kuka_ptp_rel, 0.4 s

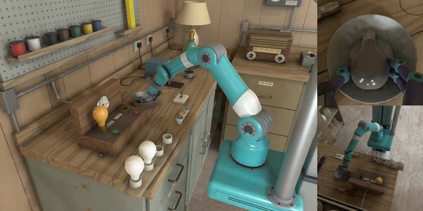R joints 20 38 88 -7 22 86, 596 -199 919, 54 -21 -82, -35 -94 0, 51, tips 0 -35 122, 10 31 123, -10 31 123. Torso joints 503. Camera 89 834 1500, 35 -81 -47, -92 -39 0

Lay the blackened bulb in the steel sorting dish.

PTP_REL {A1 0.01, A2 -0.14, A3 0.33, A4 0.06, A5 -0.23, A6 0.05}
GRIP(36.8)
SET_thumb({thumb_x 0.0, thumb_y -3.0, thumb_z 0.9})
SET_index({index_x 0.0, index_y 3.1, index_z 0.5})
SET_middle({middle_x 0.0, middle_y 2.5, middle_z 0.8})
